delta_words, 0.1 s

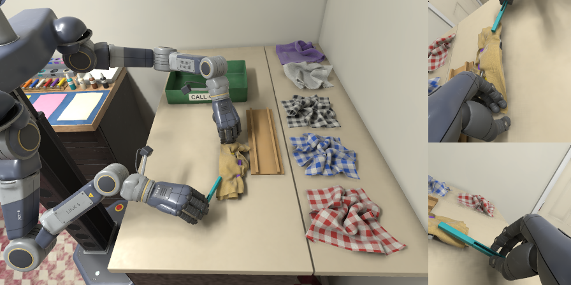R -76 607 383, 57 82 2, 77 -53 -36, 4, tips 17 38 124, 23 57 126, 3 56 126, -12 49 120, -28 51 109. L -14 624 666, -2 100 8, -30 -8 95, 13, tips 15 -33 124, 21 -61 126, 4 -61 125, -12 -62 122, -27 -64 109. Base. Camera 641, -5 70 72, 100 7 0

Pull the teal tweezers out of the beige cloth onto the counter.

R right 3 up 1 near 5 ccw 1 tipleft 1 close 4t502528487i497483493m501490495r500498500l500500500 L down 4 away 1 tipaway 0 open 2t500500500i500495501m500500500l500500500 B500500500
